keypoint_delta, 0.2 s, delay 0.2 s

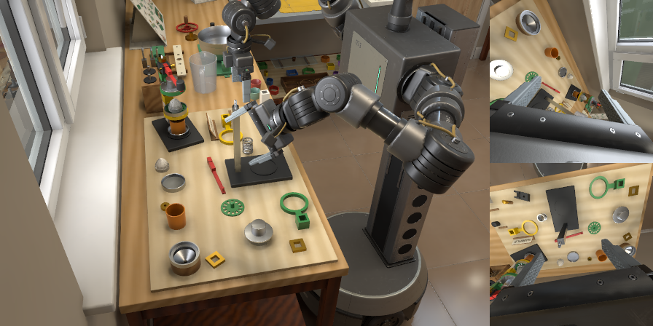R -24 680 1178, 0 100 0, 27 0 -96, 110. L -16 674 914, -70 64 32, -48 -75 46, 110. Base. Camera 1046, -1 63 77, 100 2 0

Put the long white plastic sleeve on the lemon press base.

R500500499500500500500501500 L501500499500500500500501500 B500500443
